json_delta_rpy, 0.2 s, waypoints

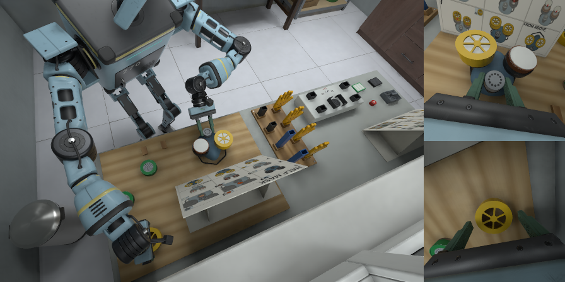R 681 -447 55, 0 0 -100, 86 -50 1, 99. L 525 10 78, 69 -32 -65, -42 -91 1, 42. Base. Camera 780 -317 839, -24 36 -90, 72 69 8

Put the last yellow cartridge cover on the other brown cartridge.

{"right": {"position": {"x": -1.3, "y": 0.5, "z": -13.0}, "rotation": {"roll": -0.1, "pitch": -0.1, "yaw": -0.7}}, "left": {"position": {"x": -0.9, "y": 1.0, "z": 0.9}, "rotation": {"roll": -0.4, "pitch": 0.1, "yaw": 0.0}, "grip": 0.29}, "base": {"forward": -0.2, "left": -0.1, "turn_left": 0.0}}
